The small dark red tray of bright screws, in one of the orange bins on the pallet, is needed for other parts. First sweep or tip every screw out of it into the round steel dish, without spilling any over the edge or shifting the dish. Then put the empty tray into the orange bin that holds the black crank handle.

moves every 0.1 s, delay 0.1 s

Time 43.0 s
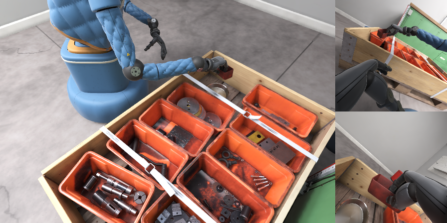C554 R569681449540591514575459552000t517540623i524555624m506552624r487551621e461637402 L476692507458544421410487541096t517513622i529394624m506393625r482393621e411639587

R492503498491514507500
R493502499491516505500
R494502500492517504500e495509532
R495503500492517503500e499505522
R496503501492517502500e502502518
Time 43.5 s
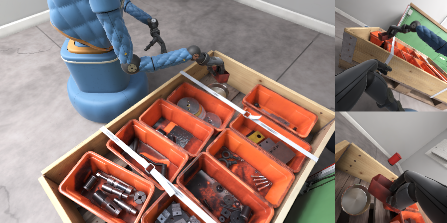C554 R565684448529595489591476533000t517540623i524555624m506552624r487551621e455645420 L476692507458544421410487541096t517513622i529394623m506393625r482393621e412639587

R495503501492517501500e504501517
R496502501493516501500e506500515
R497502500493515501500e508499514
R497501500494513501500e510498511
R497501500495510501500e510498506
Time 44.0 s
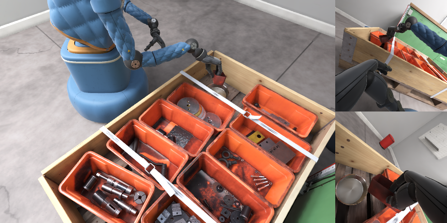C554 R563686447521593470598481509000t517540623i524555624m506552624r487551621e456645429 L476692507458544421410487541096t517513622i529394623m506393625r482393621e412639587

R498500500497506500500
R499498500499502500500
hold
hold
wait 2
R500499500
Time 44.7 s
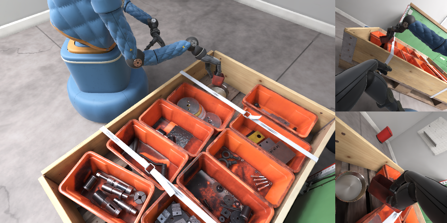C554 R562687447516592464598482500000t517540623i524555624m506552624r487551621e458645431 L476692507458544421410487541096t517513622i529394624m506393625r482393621e411639587

R500499499
hold
hold
R500499500499499500500
R502502500497497502500e510496491
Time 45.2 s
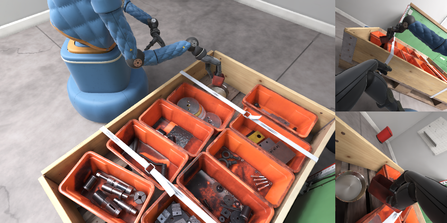C554 R562687447516592464598482500000t517540623i524555624m506552624r487551621e459645431 L476692507458544421410487541096t517513622i529394624m506393625r482393621e411639587

R505504499494494505500e518493484
R507506497491491506500e523491483
R507508497490490507500e523490486
R508509497490489508500e522490492
R509509498490487508500
